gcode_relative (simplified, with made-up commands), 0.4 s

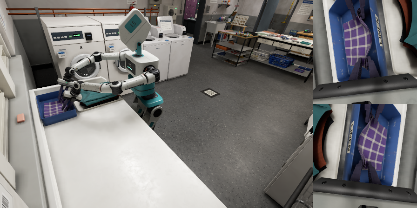R 729 -204 897, 51 27 -82, 84 5 54, 22. L 718 -27 897, 54 -21 -81, -84 -6 -54, 22. Base. Camera 684 1252 1731, -46 -68 -57, -85 52 6

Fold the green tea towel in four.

T1 G91 G1 X-7.1 Y-3.4 Z10.9 A0.0 B0.0 C0.0 S24.9
T2 G91 G1 X-6.8 Y2.0 Z10.9 A0.0 B0.0 C0.0 S25.6
